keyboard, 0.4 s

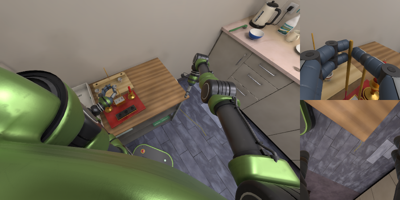R 296 741 496, 0 100 0, 35 0 94, 126, tips 0 -75 146, 12 74 147, -12 74 147. L -272 658 450, 15 4 99, 99 1 -15, 2, tips 0 10 145, 12 -9 147, -12 -9 147. Base. Camera 911, 0 88 47, 100 0 0

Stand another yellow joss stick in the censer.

L> d7 f3 s6 x2
